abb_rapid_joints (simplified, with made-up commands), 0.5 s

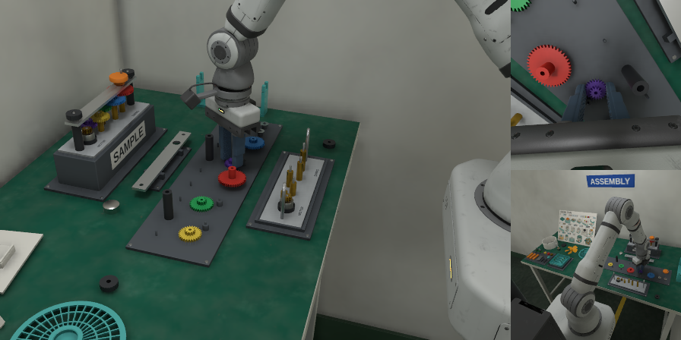R joints 17 43 106 0 31 109, 560 -155 20, 0 0 -100, 80 -60 0, 27. Torso joints 511. Base. Camera 307 709 568, 19 -82 -54, -97 -25 3
MoveAbsJ [17.2,43.0,106.1,0.2,30.7,109.2], v10, fine, tool0;
g_MoveTo 27.3;
Set_torso [510.7];
Set_base [0.0,0.0,0.0];

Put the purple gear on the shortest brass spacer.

MoveAbsJ [17.3,43.1,106.1,0.2,30.7,109.1], v10, fine, tool0;
g_MoveTo 0.3;
Set_base [0.1,0.0,0.0];
